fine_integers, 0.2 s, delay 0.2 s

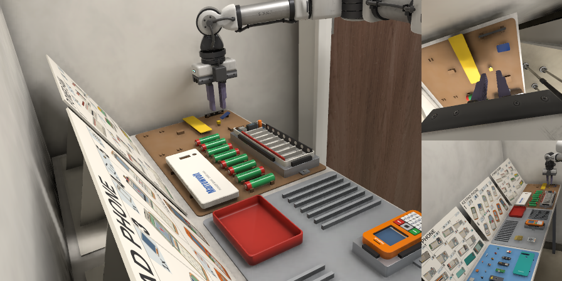R 668 -395 63, 0 1 -100, -93 -37 0, 20. Base. Camera 670 556 405, 3 -90 -43, -99 2 -10
66761,-39535,6258,-25989,17539,51,2027,0,0,0

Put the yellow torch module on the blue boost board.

67020,-39657,5349,-26316,17112,-12,2027,3,5,1
